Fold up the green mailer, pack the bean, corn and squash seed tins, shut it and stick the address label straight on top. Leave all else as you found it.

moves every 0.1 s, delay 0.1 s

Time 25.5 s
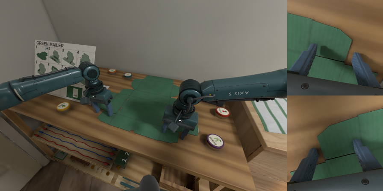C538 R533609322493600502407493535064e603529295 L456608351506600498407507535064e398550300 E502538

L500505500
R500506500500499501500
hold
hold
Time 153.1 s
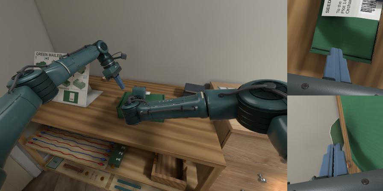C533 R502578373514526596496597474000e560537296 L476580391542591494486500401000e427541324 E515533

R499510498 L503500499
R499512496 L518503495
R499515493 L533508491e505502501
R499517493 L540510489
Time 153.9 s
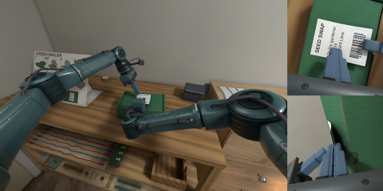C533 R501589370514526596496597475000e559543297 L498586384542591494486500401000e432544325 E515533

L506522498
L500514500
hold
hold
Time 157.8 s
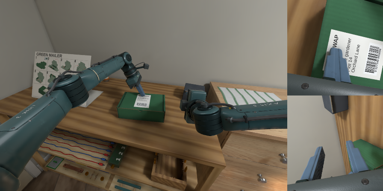C533 R549574356514535593495594466040e605525277 L503592392542591494485500401000e448546327 E515533

L478460495501500502500
L462470491501500502500e459485496
L453481490500500502500
L451486489500500502500
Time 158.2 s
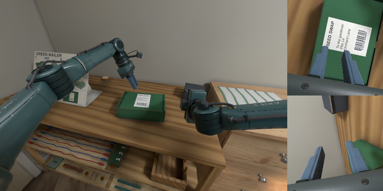C533 R549573356514535593495594466040e606524277 L491577389539592495485500401031e439539326 E515533

L451487488500500502500
L450488489500500503500
L451488489
L454489489500501502500
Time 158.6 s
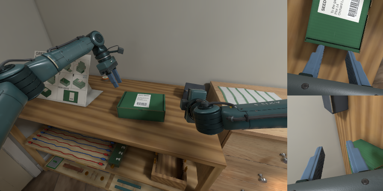C533 R549573356514535593495594466040e606524277 L468571385535593495486500401040e420537321 E515533

L472494493
L491498498
hold
hold
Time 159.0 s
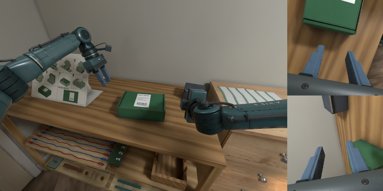C533 R549573356514535593495594466040e605524277 L458568382534594495485500401040e412536318 E515533

hold
hold
hold
hold
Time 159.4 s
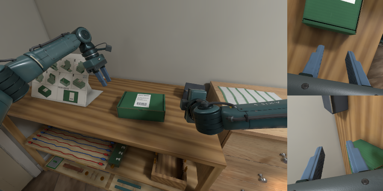C533 R549573356514535593495594466040e605524277 L458568382534594495485500401040e412536318 E515533

hold
hold
hold
hold
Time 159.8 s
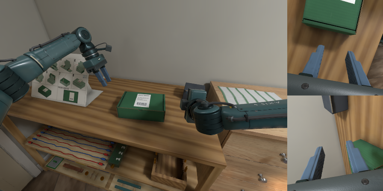C533 R549573356514535593495594466040e605524277 L458568382534594495485500401040e412536318 E515533

done
